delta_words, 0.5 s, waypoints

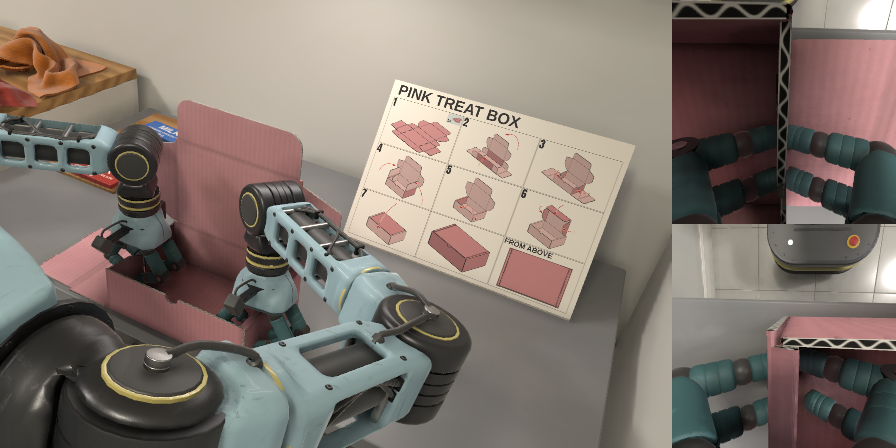R -36 632 632, 0 98 -19, -91 8 41, 6, tips 19 -7 104, 19 15 109, -19 23 109, -19 -7 104. L -232 629 766, 0 100 1, -90 -1 44, 0, tips 18 5 108, 19 -9 108, -19 -8 108, -19 7 108. Base. Camera 633, 6 54 84, 99 -11 0

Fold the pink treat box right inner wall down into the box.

R up 3 near 1 tipnear 2 cw 1 tipleft 1 close 2t500504494i500499500m500500504r500504498 L down 1 away 1 tipaway 0t500498500i500503499m500502499r500498499 B500500500
